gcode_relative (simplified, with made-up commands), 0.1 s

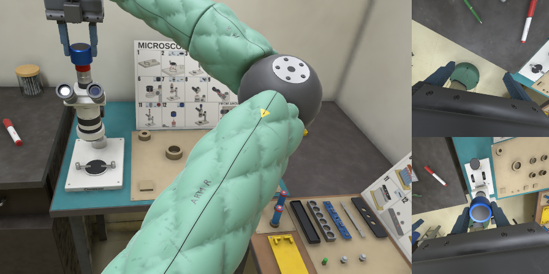R 826 -77 365, 2 2 -100, 23 -97 -1, 47. L 671 239 255, 0 0 -100, 50 -87 0, 110. Camera 117 -381 680, 81 0 -59, 7 -99 10

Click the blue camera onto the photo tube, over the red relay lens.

T1 G91 G1 X0.1 Y0.0 Z0.4 A-0.2 B0.0 C0.0 S57.9
